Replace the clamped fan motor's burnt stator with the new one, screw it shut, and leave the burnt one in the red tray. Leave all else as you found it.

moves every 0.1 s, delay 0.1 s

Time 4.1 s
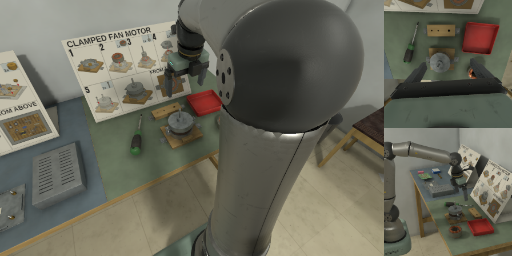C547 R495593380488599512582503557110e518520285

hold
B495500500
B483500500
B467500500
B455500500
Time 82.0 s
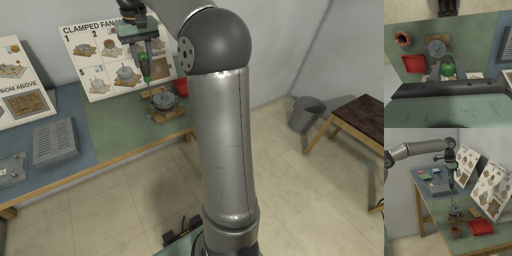C547 R462579393500600500408500462032e508530315

R499500500500557500500
R500499500500556500500
R500500500500556500500
R500500501500557500500
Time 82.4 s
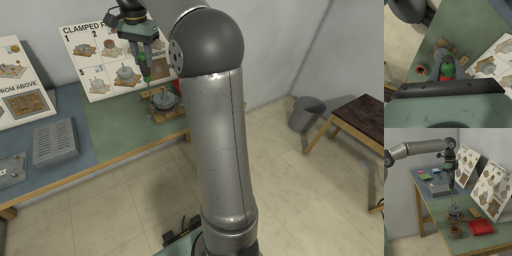C547 R462579393500600500411500545032e505530314

R500500501500557501500
R500500500500557500500
R500499500500553500500
R500500500500532500500
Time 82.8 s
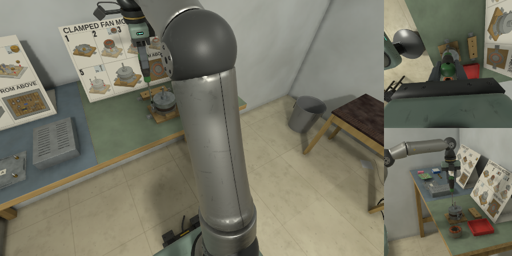C547 R462579393500600500478500598032e502530313

R500500500500511500500
hold
hold
R501504500
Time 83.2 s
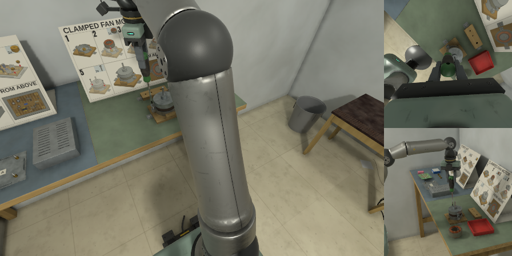C547 R462579393500600500507500600032e502530312

R501507500500496500500
R501505500500476500500
R500503500500454500500
R499503500500444500500
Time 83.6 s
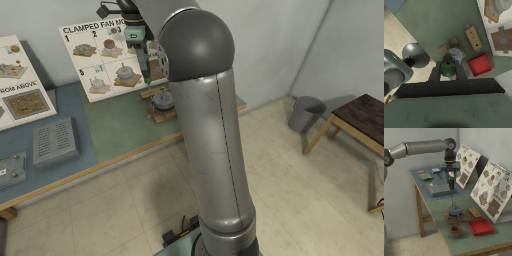C547 R462580393500600500491500600032e502529312

R499503500500442500500
R500503500500443500500
R500503500499443500500e509502506
R500503500499443500500
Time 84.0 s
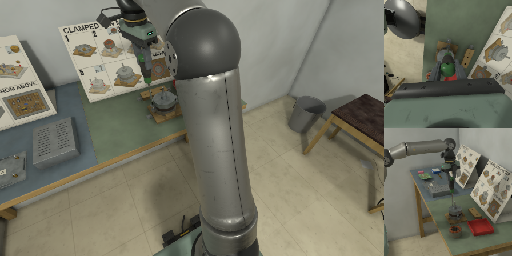C547 R462580393500600501419500558032e504529313

R500503500499442500500
R500503499500442500500
R500503500500443500500
R500503500499443499500
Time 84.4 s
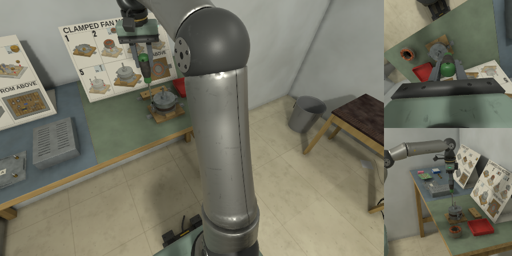C547 R462580393500600501403500475032e508529314

R500503500499442499500
R500503500500443500500
R501503500499443500500
R500503500499443499500
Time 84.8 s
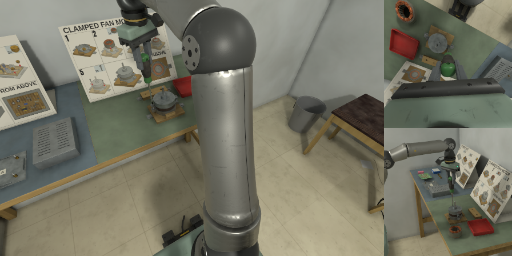C547 R462580393500600501456501410032e510530316

R500503500500442499500
R501503500500442500500
R501503501499443500500e510503508
R500503501499443499500
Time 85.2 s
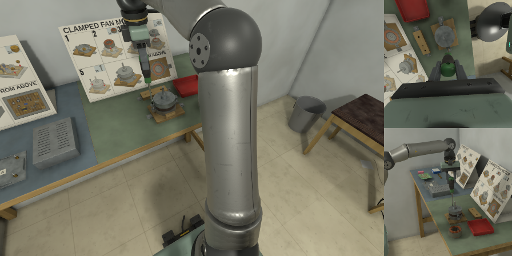C547 R462580393500600501541501409032e512530318

R500503500500442499500
R500503500500442500500
R501502501499447500500
R500499501499467500500
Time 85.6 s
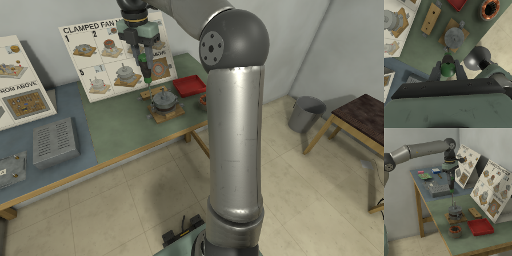C547 R462580393500600501596500473032e516532321

R500495500500492500500
R500495499500522500500
R500498499500545500500
R500499500500554500500
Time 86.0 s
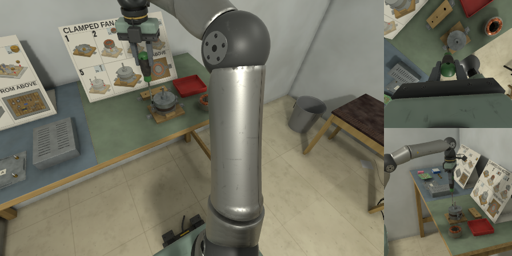C547 R462578393500600500599500486032e516532321

R500499500500556500500
R500500500500557500500
R500500499499557500500
R500499499500556500500
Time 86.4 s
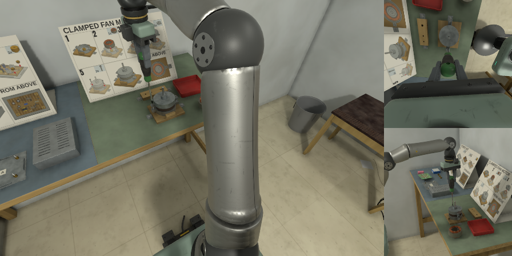C547 R462578393500600500554500416032e513531318

R500499500500556500500e496500497
R500500500500556500500
R500501500499557500500
R499500499499557500500
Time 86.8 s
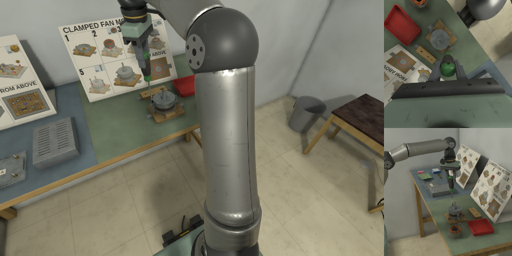C547 R462578393500600500471500404032e510530317

R500500500500557500500
R499500500500556500500
R499499500500556500500
R500499501500557500500
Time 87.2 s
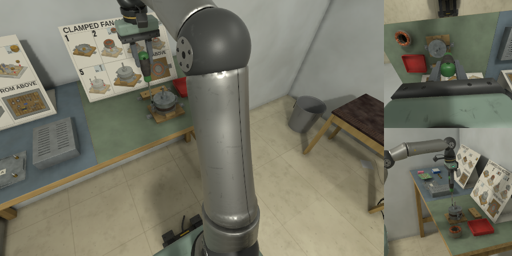C547 R462578393500600500408500461032e507530315

R500499500500557500500
R500500500500557500500
R500500501500556500500
R500500501500556500500
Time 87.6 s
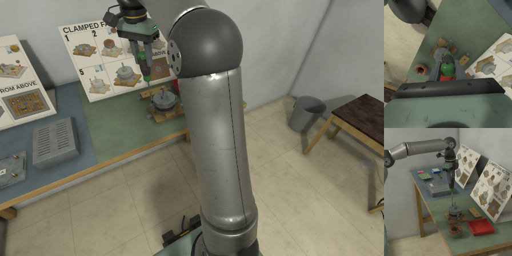C547 R462578393500600500411500546032e505530314

R500500500500557500500
R500500500500557500500
R500500500500552500500e499499499
R500500500500532500500
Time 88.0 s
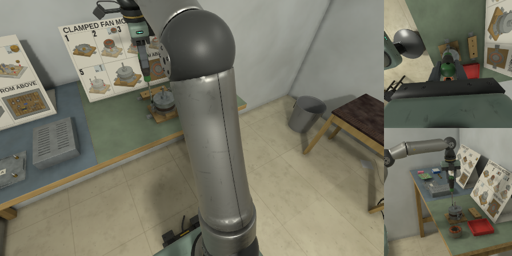C547 R462578393500600500478500598032e502530313

hold
hold
R500500500500500500500
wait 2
R500504501
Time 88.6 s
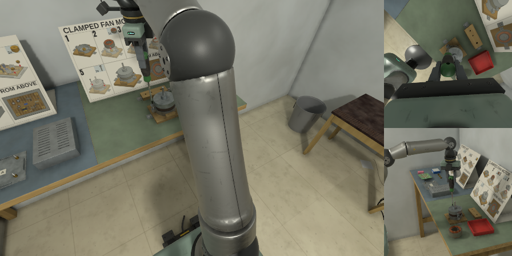C547 R462578393500600500506500600032e502530313

R500507501500497500500
R500505500500477500500
R500502499500454500500
R500502500500445500500
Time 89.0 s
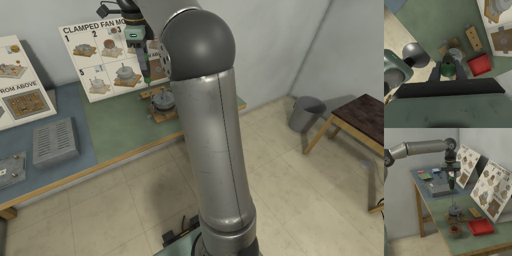C547 R462580393500600500491500600032e503530313

R500502500500443500500
R500502500500443500500
R500502500500442500500
R500502500500442500500
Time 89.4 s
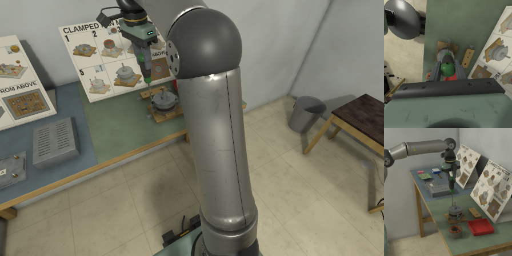C547 R462580393500600500419500559032e505529314

R500502500500443500500
R500502500500443500500
R500502500500442500500
R500502500500443500500
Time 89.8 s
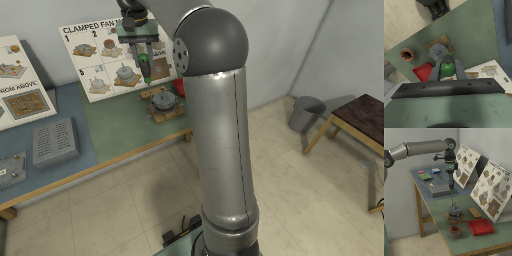C547 R462580393500600500403500476032e507530315

R500502500500443500500
R500502500500442500500e509502505
R500502500500442500500
R500502500500443500500
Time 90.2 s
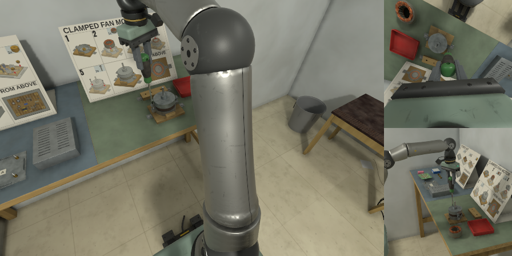C547 R462580393500600501456500410032e510530316

R500502500500443500500
R500502501500442500500
R500502501500442500500
R500502500500443500500
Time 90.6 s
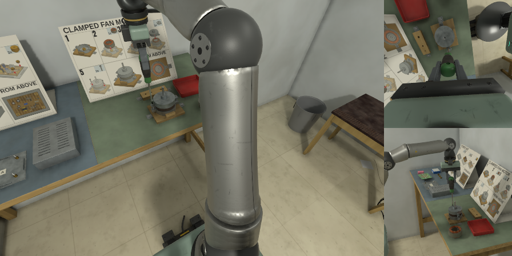C547 R462579393500600500541500409032e513531318

R500502500500443500500
R500502501500443500500
R500501501500446500500e510505510
R500498501500467500500
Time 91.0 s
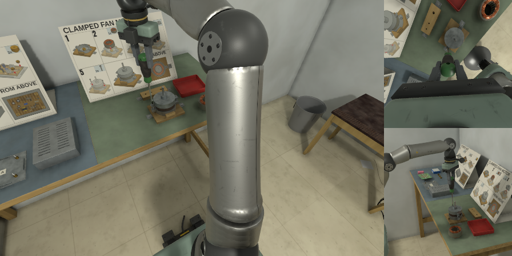C547 R462579393500600501596500472032e516532321

R500494500500492500500
R500494499500522500500
R500498500500545500500
R500500500500555500500
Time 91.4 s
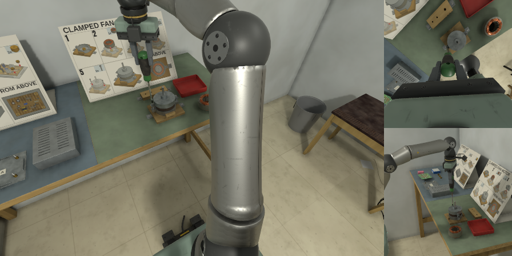C547 R462578393500600500599500486032e517532322

R500500499500556500500
R500499499500556500500
R500500500500557500500
R500500500499556500500
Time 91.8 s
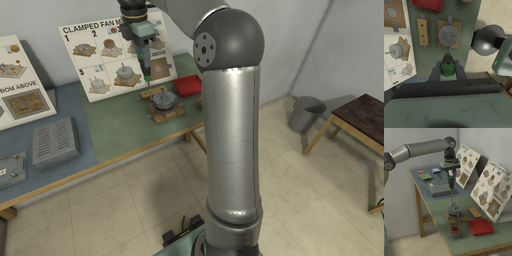C547 R462578393500600500554500416032e513531319

R500500499499556500500
R500500500500557500500
R499499500500557500500
R500500500500556500500
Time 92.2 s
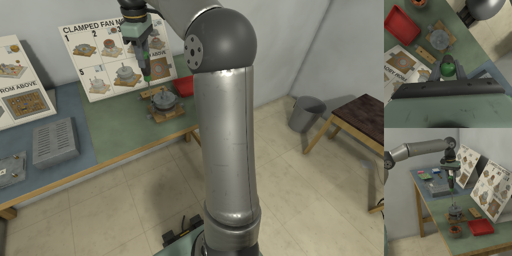C547 R462578393500600500470500405032e510530317

R500500500500556500500
R500499500500556500500
R499500500500556500500
R499500500500557500500
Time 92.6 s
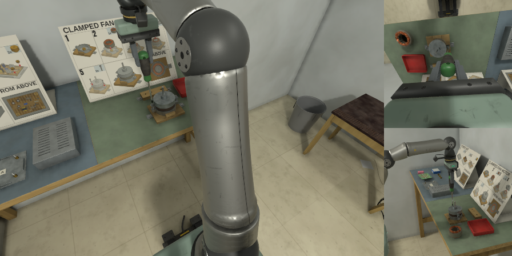C547 R462578393500600500408500461032e507530315

R500500500500557501500
R500499500500557501500e498499499
R500499500500556500500
R500500501500556500500
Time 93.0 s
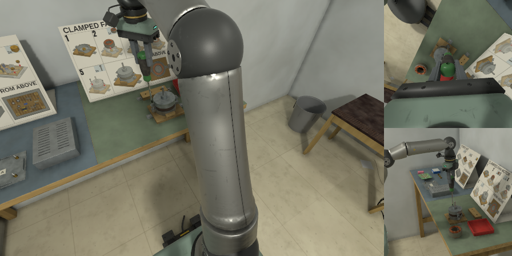C547 R462578393499600500411499546032e505530314

R500500501500557500500
R500500501500557500500
R500500500500553500500
R500499500500532500500
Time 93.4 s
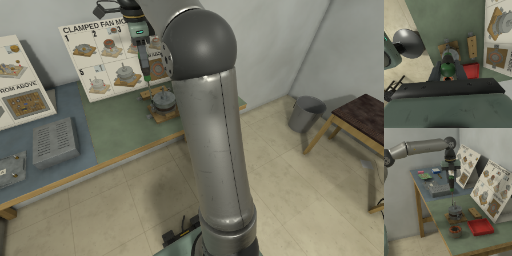C547 R462578393500600500478500598032e503530313

R500500500500511500500
R500500500
hold
hold
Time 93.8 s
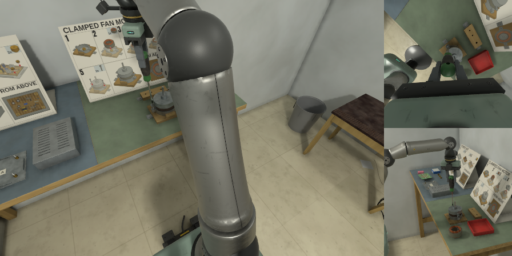C547 R462578393500600500507500600032e502530312

R500500500
R500502500
R500506500
R500507499500487500500
R500504499500464500500
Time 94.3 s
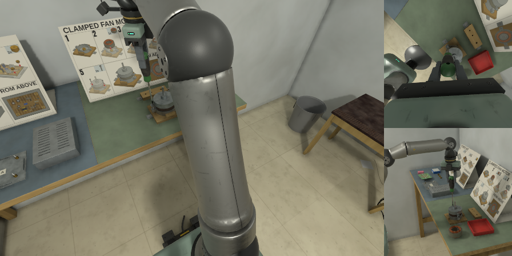C547 R462579393500600500507500600032e502530312

R500502500500448500500
R500502500499443500500
R500502500499443500500
R499502500500443500500
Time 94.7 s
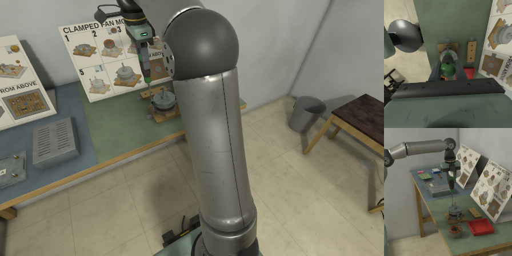C547 R462579393500600500442499581032e504529313

R499502500500442500500
R500502500500443500500
R500502500500443500500e509501505
R500502500500443500500
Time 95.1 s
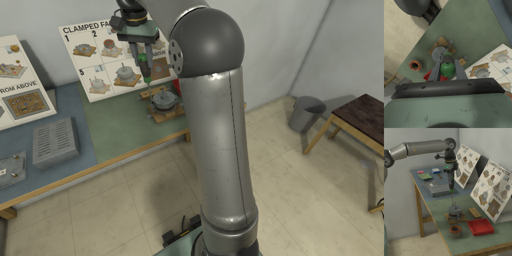C547 R462579393500600500400500508032e506530314

R501502500500443500500
R500502500500443500500
R500502500500442500500
R500502500500443500500
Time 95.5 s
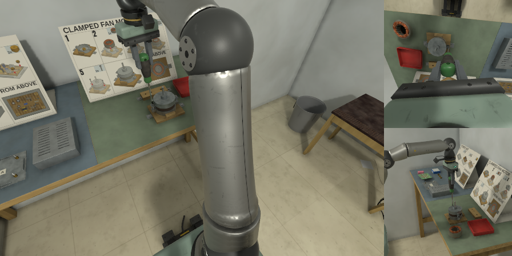C547 R462579393500600501430500429032e509530316

R500502500500443500500
R500502501500442500500
R500502501499442500500
R500502500500443500500
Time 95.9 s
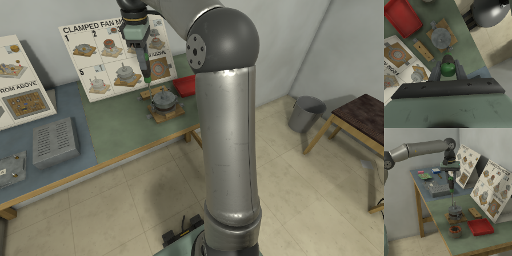C547 R462579393500600500510500400032e511530317

R500502500500443500500
R500502500500443500500e510504508
R500502501499443500500
R500502501499442501500
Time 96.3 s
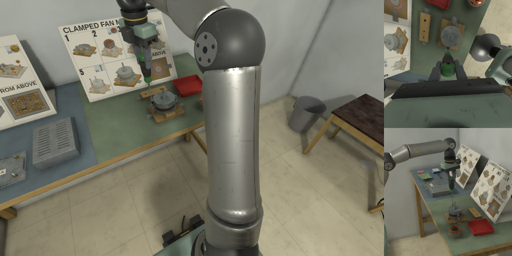C547 R462579393500600501582500443032e515531320

R500500500500455500500
R500496500500479500500
R500494500499508500500
R500496500499536501500
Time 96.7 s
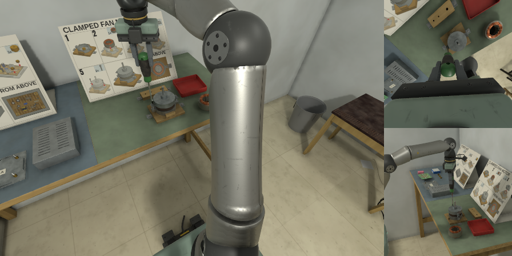C547 R462578393500600500600500502032e517533322

R500499499500551500500
R500499499500556500500
R500499500500556500500
R500500500500556499500
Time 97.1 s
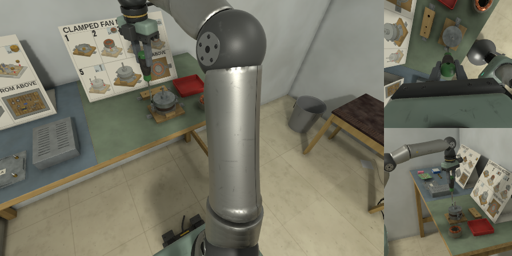C547 R462577393499600500578500438032e514531320

R500500500499557500500
R500500500500557500500
R500499499500556500500
R499500499500556500500
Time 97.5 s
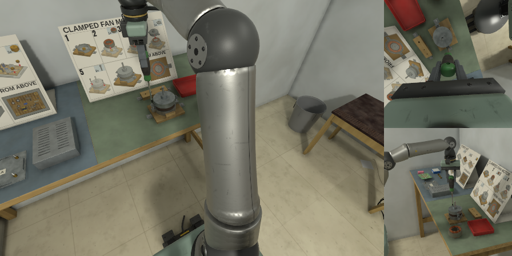C547 R462577393500600500503500400032e511530317

R500500500499557500500
R499500500499557500500
R500500500500557500500
R500499500500556500500e498498498
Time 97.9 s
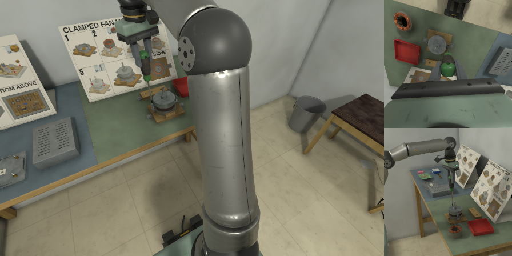C547 R462578393500600500425500434032e508530316

R500499500500556500500
R500500501500557500500
R499500500500557500500
R500500501499556500500
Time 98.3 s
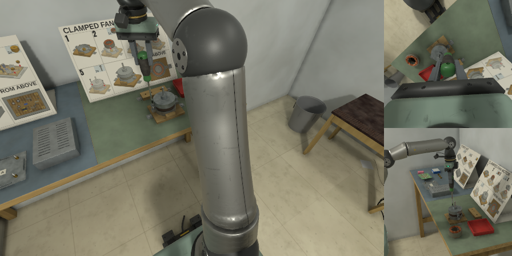C547 R462578393500600500401500515032e506530314

R500500501500556500500
R500500500500557500500
R500499500500557500500
R500500501500557500500
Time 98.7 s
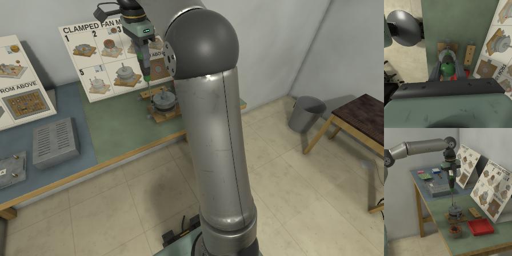C547 R462578393500600500447500585032e503530313

R500500500500543500500
R500499500500520500500
R500499500
hold
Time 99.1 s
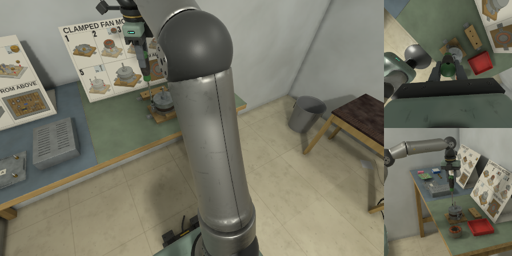C547 R462578393500600500506500600032e501530313

R501500500500500500500
R500502500
R500506500
R500507500500487500500
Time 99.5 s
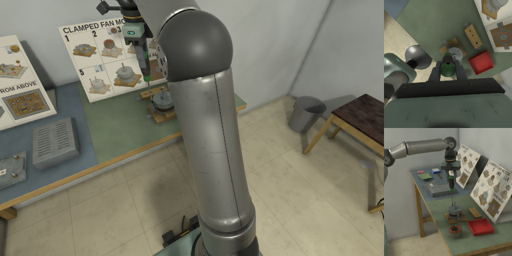C547 R462578393500600500506500600032e501530312

R500504499500464500500
R500502499500449500500
R500502500500444500500
R500502500500443500500
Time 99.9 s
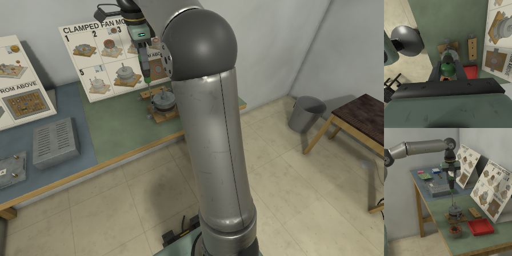C547 R462579393500600500451500587032e503529312

R500502500500443500500
R500502500500443500500e508501505
R500502500500443500500
R500502500500442500500
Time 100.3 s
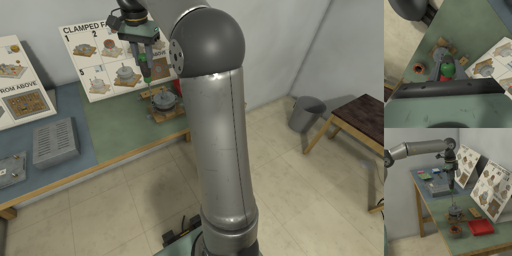C547 R462579393500600500402500519032e506529314

R500502499500442500500
R500502500500443500500
R500502500500443500500
R500502500500443500500
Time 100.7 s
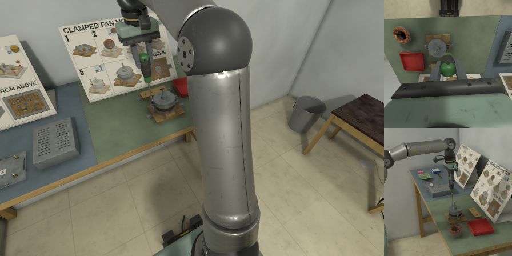C547 R462579393500600500422500437032e508530315

R500502500500443500500
R500502500500442500500
R500502500500443500500e509503507
R500502500500443500500
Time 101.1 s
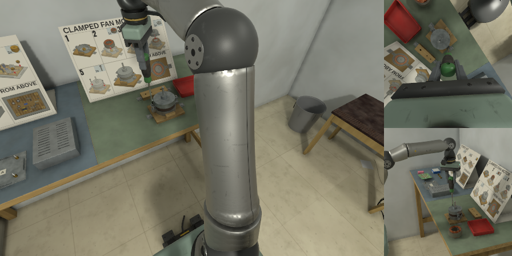C547 R462579393500600501498501400032e511530316

R500502500499442500500
R500502500500443500500
R500502500500443500500
R500502501499443500500
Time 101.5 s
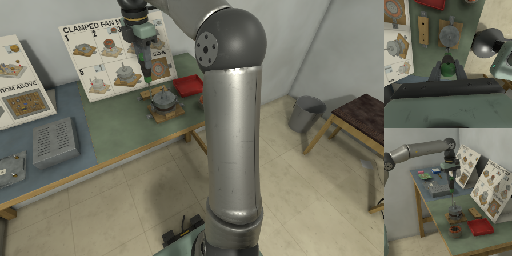C547 R462579393500600501575501434032e514531319

R499502501499442499500
R500500500500456500500
R500496499500479500500
R500494500499507500500
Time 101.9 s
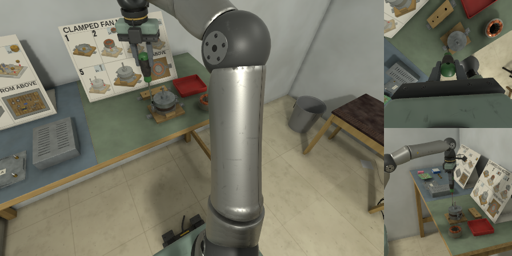C547 R462579393500600501600500500032e517532321

R500496500499535500500
R500499500500552500500
R500499499500556500500
R500500499500556500500
